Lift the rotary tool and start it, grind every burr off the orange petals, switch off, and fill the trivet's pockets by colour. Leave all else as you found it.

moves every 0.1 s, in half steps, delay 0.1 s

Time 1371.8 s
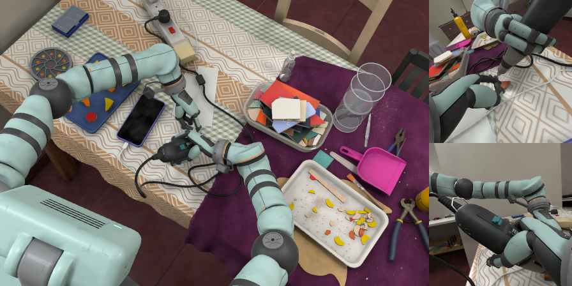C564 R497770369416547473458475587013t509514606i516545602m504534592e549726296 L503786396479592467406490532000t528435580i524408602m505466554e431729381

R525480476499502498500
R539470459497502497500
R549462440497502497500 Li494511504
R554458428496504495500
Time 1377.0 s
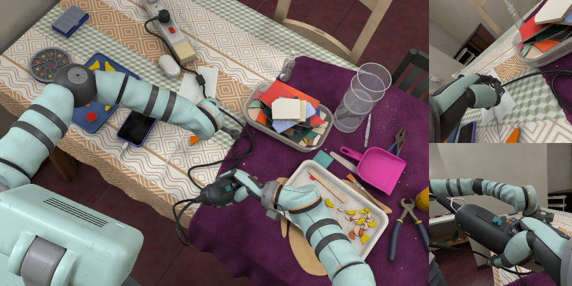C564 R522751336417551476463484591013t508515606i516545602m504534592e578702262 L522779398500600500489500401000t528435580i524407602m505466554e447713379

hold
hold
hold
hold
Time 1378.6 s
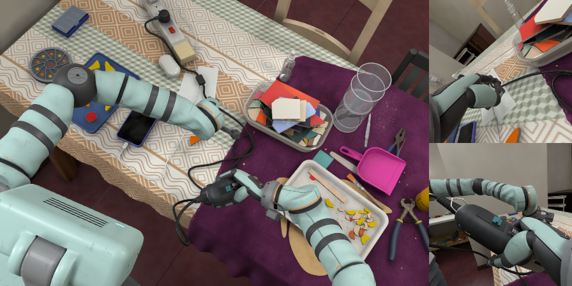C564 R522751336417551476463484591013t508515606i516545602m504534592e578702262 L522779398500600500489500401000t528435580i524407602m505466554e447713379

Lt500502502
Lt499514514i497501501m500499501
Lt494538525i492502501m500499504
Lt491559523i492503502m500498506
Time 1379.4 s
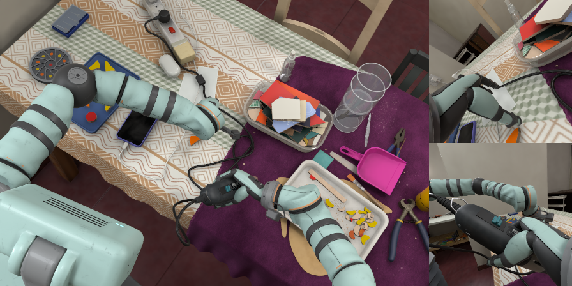C564 R522751336417551476463484591013t508515606i516545602m504534592e578702262 L522779398500600500489500401050t516500606i514411604m505465560e447713379

hold
L496496498500504500500t499492501i499505502
L495496497500512500500t500485501i499511501e494496502
L492496494500526500500t500484501i499511501
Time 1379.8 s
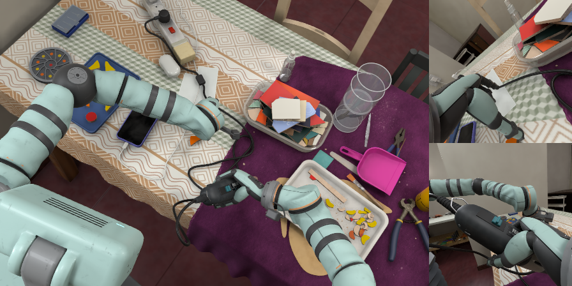C564 R522751336417551476463484591013t508515606i516545602m504534592e578702262 L522779398500600500488500401058t513508603i513412604m505464562e446713380

L491494492500542500500t500487500i500511500
L489496491500554500500t500487500i500512500
L488498489500558500500i500512500
L487498490500558500500i500512500
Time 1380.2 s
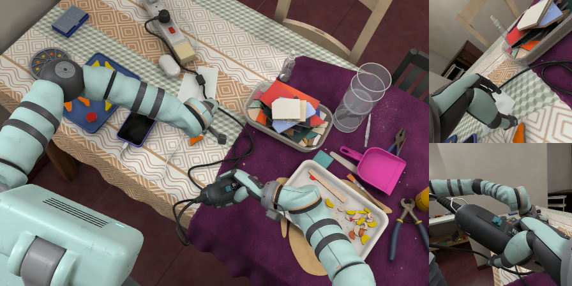C564 R522751336417551476463484591013t508515606i516545602m504534592e578702262 L520779396500600500454500411029t513488604i513430605m505464562e436712383

L487496490499558498500i500505500
L488496489499558498500t500498500i500505500
L488496489500560500500t500497500i500504500e468492506
L488496489500560500500t500499500i500501500
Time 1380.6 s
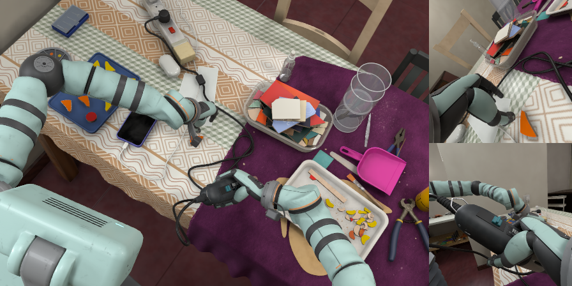C564 R522751336417551476463484592013t508515606i516545602m504534592e578702262 L518779395500600500424500435021t513484605i513438605m505464562e429712385

L488496489500558500500t500492498i501509498m500500499
L488496489500558500500t500498500i500501500m499500500
L488496489500560500500t501494499i501506499
L488498489500560500500t501489497i501511497m500500498
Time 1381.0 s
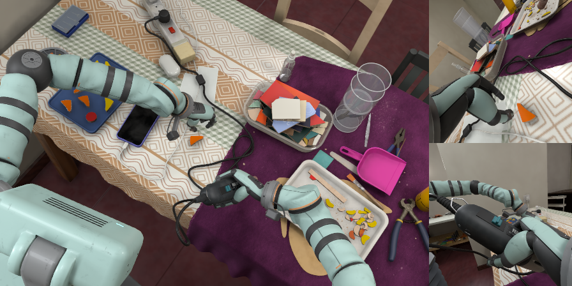C564 R522751336417551476463484592013t508515606i516545602m504534592e578702262 L515779392500600500402500480013t513479604i513443605m505464562e423710386

L489498491500560500500t500502501i500498501m501500500
L488496489500560500500i499494501m500500501
L487496488500560500500t499507502
L488496489500560500500
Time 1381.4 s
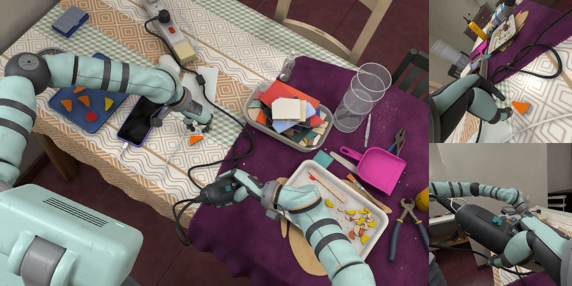C564 R522751336417551476463484592013t508515606i516545602m504534592e578702262 L513779391500600500402500519011t513478604i513444605m505464562e422714385

L490498488500558500500
L491498489500548500500
L494496492500532500500
L495496494500518500500
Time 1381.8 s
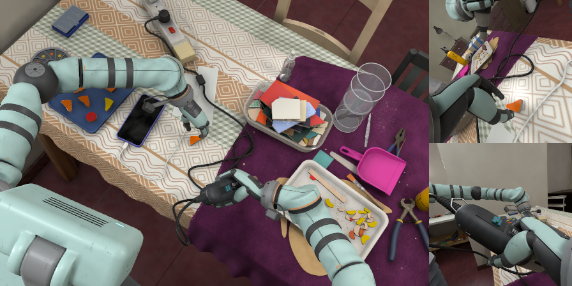C564 R522751336417551476463484592013t508515606i516545602m504534592e578702262 L511779389501600500418500557015t513480605i513441605m505464563e425720384

L496496495500508500500
hold
hold
L499508498
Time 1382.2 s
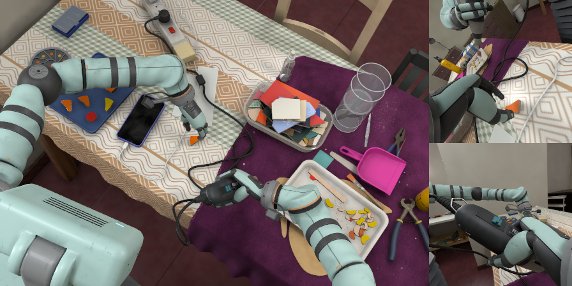C564 R522751336417551476463484591013t508515606i516545602m504534592e578702262 L511779389501600500423501564015t513480605i513441605m505464563e426721384

L499520498501500502500
L499526498
L499526498
L497520497
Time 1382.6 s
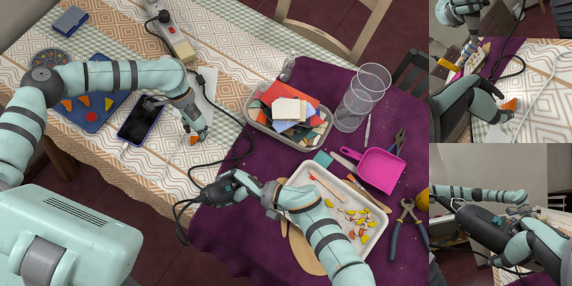C564 R522751336417551476463484592013t508515606i516545602m504534592e578702262 L511784389500600500423500564015t513480605i513441605m505464563e427724383

L497512497
hold
hold
L499496498
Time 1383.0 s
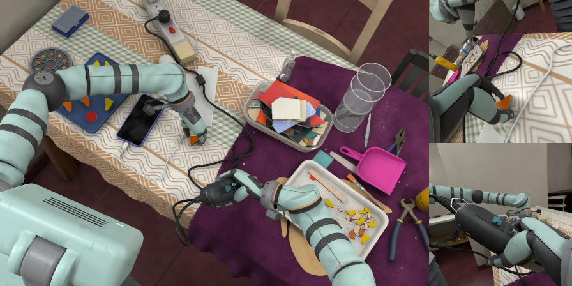C564 R522751336417551476463484591013t508515606i516545602m504534592e578702262 L511787389500600500423500564015t513480605i513441605m505464563e428725383

hold
Lt500495500i500502501
Lt500493500i500504501
Li500505500
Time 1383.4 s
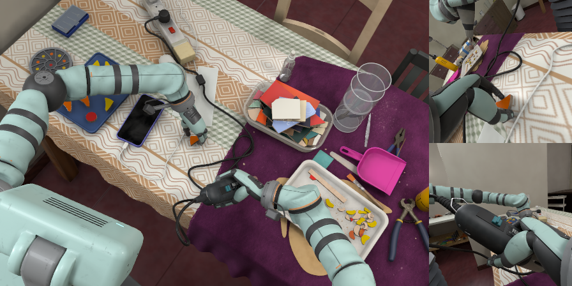C564 R522751336417551476463484592013t508515606i516545602m504534592e578702262 L511787389500600500423500564014t513479605i513442605m505464563e428725383

Lt500494500i500507500
Lt500496499i500506499m500500499
Lt501495498i501507498m500500498
Lm500500497
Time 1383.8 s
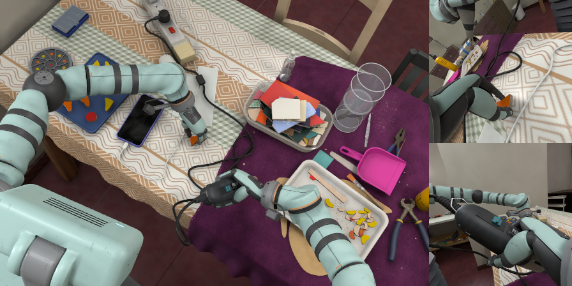C564 R522751336417551476463484591013t508515606i516545602m504534592e578702262 L511787389500600500423500564009t513476605i512444606m505464562e428725383

hold
Lt500494499i501505499m500500497
hold
hold
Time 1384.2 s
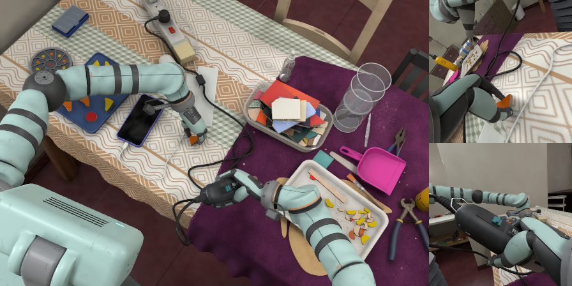C564 R522751336417551476463484591013t508515606i516545602m504534592e578702262 L511787389500600500423500564010t513476605i513445606m505464559e428725383

Lm500500498
hold
hold
L497486497
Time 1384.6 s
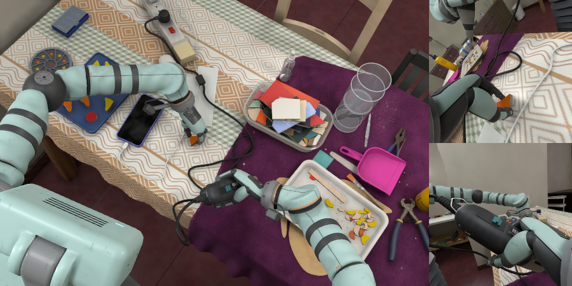C564 R522751336417551476463484591013t508515606i516545602m504534592e578702262 L511787389500600500423500564009t513476605i513444606m505463557e428725383

L497474497
L500464497
L500460497
L499472498
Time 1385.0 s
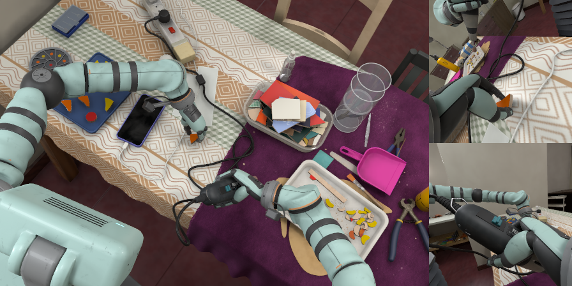C564 R522751336417551476463484591013t508515606i516545602m504534592e578702262 L511783389500600500423500564009t513476605i513444606m505464556e427723384

L497486497
hold
hold
L483496511500494500500e491494502
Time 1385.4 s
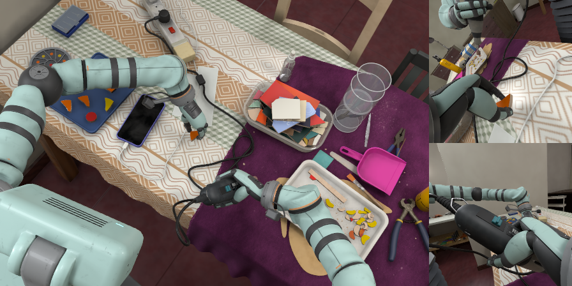C564 R522751336417551476463484592013t508515606i516545602m504534592e578702262 L511780389500600500423500564009t513476605i513444606m505464556e426721384

L462496527500484500500e470490505
L437496546500474500500e444490505
L417496563500468500500e429490503
L408496570500464500500e426490500
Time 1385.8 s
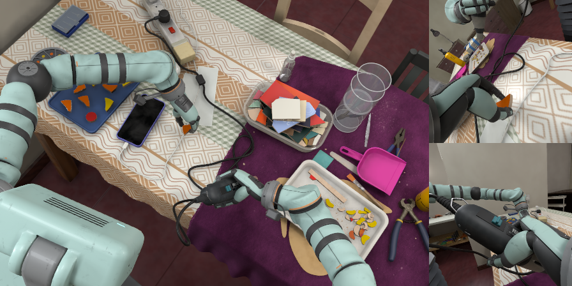C564 R522751336417551476463484591013t508515606i516545602m504534592e578702262 L504779395500600500416500555009t513476605i513444606m505464556e419719385

L406494572500464500500e430488494
L408496570500464500500e437488491
L409496569500464500500
L408496570500462500500
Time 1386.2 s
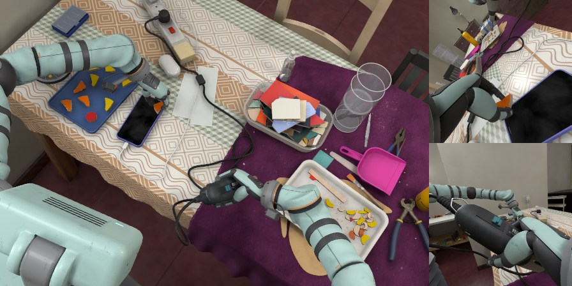C564 R522751336417551476463484592013t508515606i516545602m504534592e578702262 L481779413500600500404500527009t513476605i513444606m505464556e398715383

L408496570501462502500
L409496569501464502500
L414498565500466500500
L434508548500474500500e489500496
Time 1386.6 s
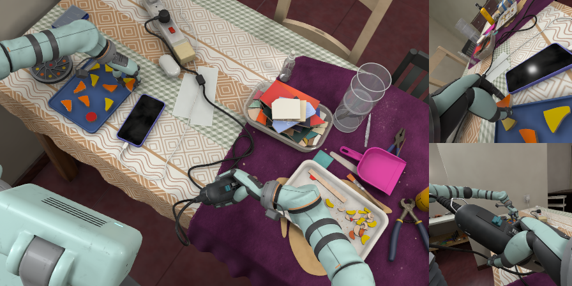C564 R522751336417551476463484592013t508515606i516545602m504534592e578702262 L463779427500600500400500502009t513476605i513444606m505464556e390714381

L458520531501482502500
L480524514
L496524501
L500516497
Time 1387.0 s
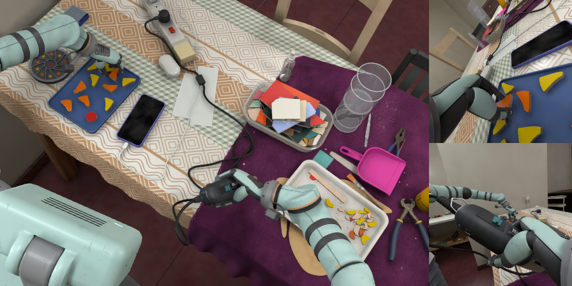C564 R522751336417551476463484592013t508515606i516545602m504534592e578702262 L453784436500600499401500488009t513476605i513444606m505464556e389716380

L499506496
L499500496
hold
hold
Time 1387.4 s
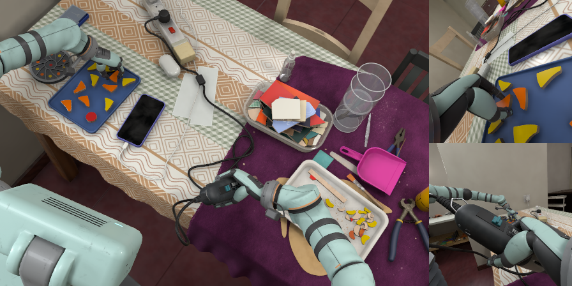C564 R522751336417551476463484591013t508515606i516545602m504534592e578702262 L453786436500600500401500488009t513476605i513444606m505464556e389716380

Lt500496499i500504499
Lt500499500i500501500
Lt500501500i500499500
L500498497t500501500i500498500
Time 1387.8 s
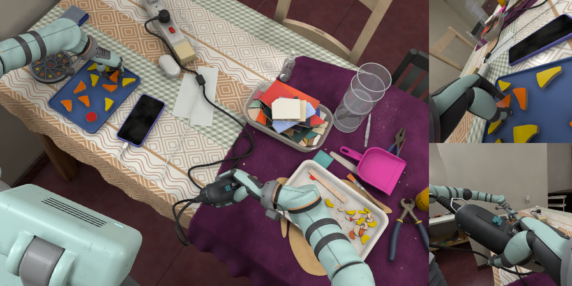C564 R522751336417551476463484592013t508515606i516545602m504534592e578702262 L453786436500600500401500488010t513477605i513444606m505464556e389716380

Lt500502500i500497500
Lt500502500i500496500
Lt500505500i500494500m500500501
Lt500505499m500501503
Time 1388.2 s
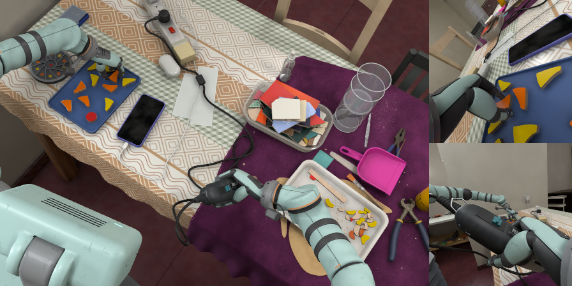C564 R522751336417551476463484592013t508515606i516545602m504534592e578702262 L453786436500600500401500488012t513478605i513443605m505464556e389717380

Lm500500504
Lm500500504
Lt500499500i499497500m500499503
Li499497500
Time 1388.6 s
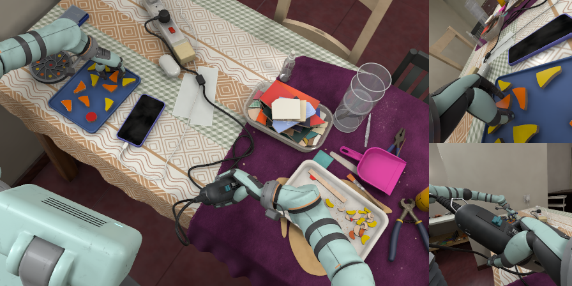C564 R522751336417551476463484592013t508515606i516545602m504534592e578702262 L453786436500600500401500488018t513483604i513440605m505464560e389717380

hold
Lm500500501
hold
hold
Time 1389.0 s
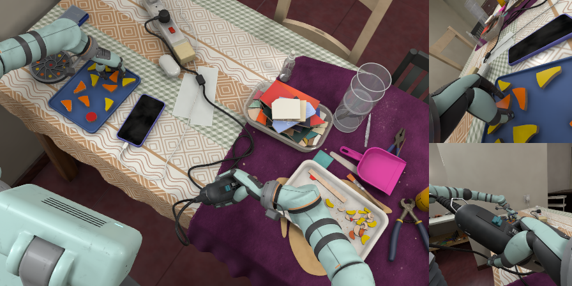C564 R522751336417551476463484592013t508515606i516545602m504534592e578702262 L453786436500600500401500488017t513481604i513439605m505463562e389717380

L500484497
L500472497
L500458497i500502500
L499454496
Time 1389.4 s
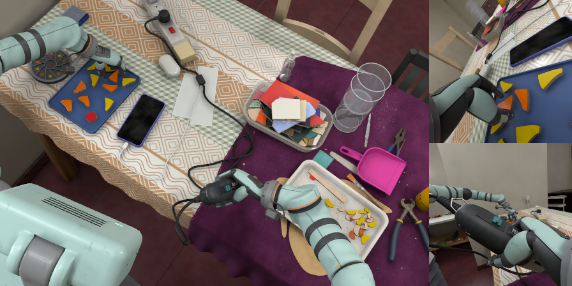C564 R522751336417551476463484592013t508515606i516545602m504534592e578702262 L453783436499600500401499488018t513481604i512438605m505464562e388714380

L499468496
hold
L500494497i500501500
hold
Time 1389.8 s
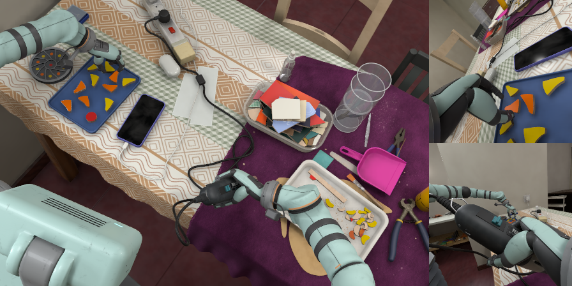C564 R522751336417551476463484592013t508515606i516545602m504534592e578702262 L453778435499600500401499488017t513481604i513440605m505464562e387712380

hold
hold
hold
L500494497
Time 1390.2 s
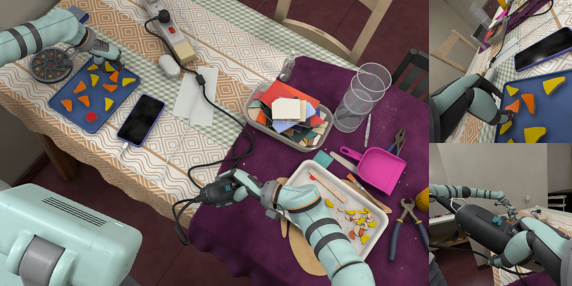C564 R522751336417551476463484592013t508515606i516545602m504534592e578702262 L453778436500600500401500488017t513481604i513440605m505464562e387712380

hold
hold
hold
L488496486502490499500t500499500i500501500
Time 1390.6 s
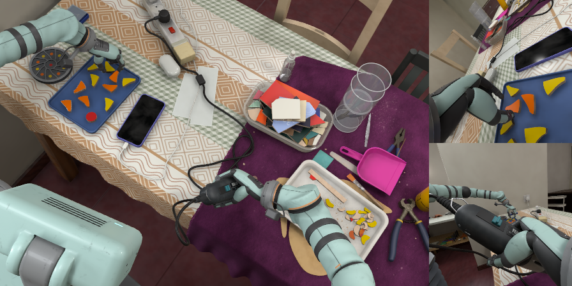C564 R522751336417551476463484592013t508515606i516545602m504534592e578702262 L453778436500600500401499488017t513481604i513440605m505464562e387712380

L475496477502478499500t500495499i500505499m500500499
L453496464500462500500t499500500i500501500m500499500
L437496451500450500500t500501500m500500501
L431498443500444500500m500500501
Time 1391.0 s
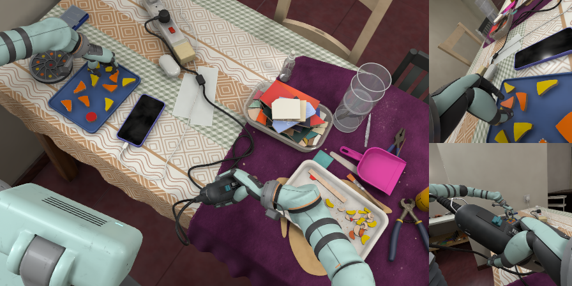C564 R522751336417551476463484591013t508515606i516545602m504534592e578702262 L446778430500600500406500466014t513479604i513442605m505463562e375703374

L430496442500442500500
L431496443500442500500
L436498447499444498500
L454498461499458498500
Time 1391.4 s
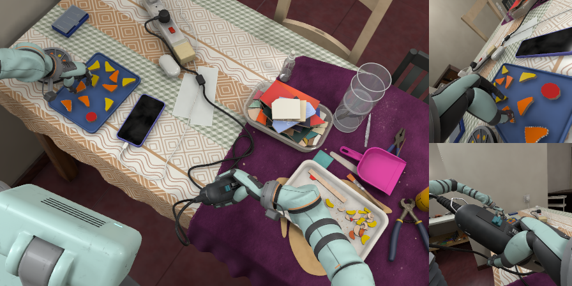C564 R522751336417551476463484591013t508515606i516545602m504534592e578702262 L432778420499600500425500434016t513481604i513441605m505464563e367693365

L471496475500472500500
L486496486500486500500
hold
hold
